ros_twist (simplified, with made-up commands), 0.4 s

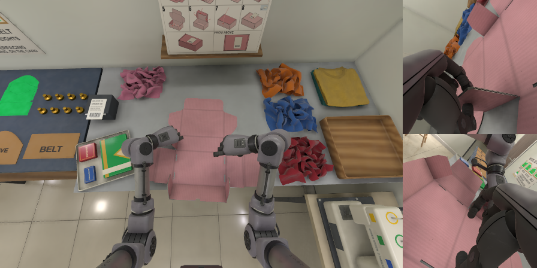R 383 -98 912, 8 22 -97, 1 98 22, 35, tips 15 12 113, 24 81 115, 5 44 74, -11 40 66, -27 38 60. L 482 121 845, 45 -13 -88, -23 94 -26, 0, tips 12 -35 108, 21 -47 107, 5 -46 61, -12 -43 56, -28 -40 50. Base. Head 0 69. Camera 216 0 1570, 36 0 -93, 0 -100 0

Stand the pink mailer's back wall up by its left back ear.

right_twist: {linear: {x: 0.111, y: 0.039, z: -0.005}, angular: {x: -0.08, y: -0.06, z: 0.09}}
right_gripper: {position: 0.047}
right_thumb: {thumb_x: 0.000, thumb_y: -0.009, thumb_z: 0.016}
right_index: {index_x: 0.001, index_y: 0.018, index_z: 0.020}
right_middle: {middle_x: 0.000, middle_y: 0.000, middle_z: 0.000}
right_ring: {ring_x: 0.000, ring_y: 0.000, ring_z: 0.000}
right_little: {little_x: 0.000, little_y: 0.000, little_z: 0.000}
left_twist: {linear: {x: 0.107, y: -0.011, z: 0.000}, angular: {x: 0.00, y: 0.00, z: 0.00}}
left_gripper: {position: 0.000}
left_thumb: {thumb_x: 0.000, thumb_y: 0.000, thumb_z: 0.000}
left_index: {index_x: 0.000, index_y: 0.000, index_z: 0.000}
left_middle: {middle_x: 0.000, middle_y: 0.000, middle_z: 0.000}
left_ring: {ring_x: 0.000, ring_y: 0.000, ring_z: 0.000}
left_little: {little_x: 0.000, little_y: 0.000, little_z: 0.000}
cmd_vel: {linear: {x: 0.000, y: 0.000}, angular: {z: 0.000}}
head: {pan: 0.00, tilt: 0.00}
